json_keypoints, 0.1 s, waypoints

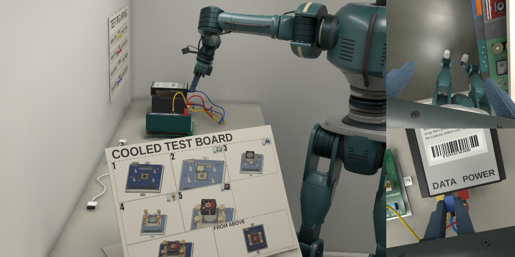R -82 -711 118, 14 -30 -94, -89 -45 1, 15. L 349 157 352, 0 0 -100, 0 -100 0, 110. Base. Camera 1779 314 678, -83 -45 -33, -49 87 3
{"right": {"points": [-98.2, -675.3, 230.8, -66.2, -703.5, 117.3, -97.3, -719.2, 117.8]}, "left": {"points": [349.1, 157.1, 472.3, 349.4, 91.7, 352.5, 349.2, 221.7, 352.1]}, "base": [0.0, 0.0, 0.000]}

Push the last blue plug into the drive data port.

{"right": {"points": [-91.9, -688.4, 227.5, -65.7, -723.6, 115.4, -83.7, -732.4, 115.8]}, "left": {"points": [349.6, 155.1, 473.1, 349.9, 90.0, 353.2, 349.6, 220.0, 353.1]}, "base": [-0.5, -0.5, 0.000]}
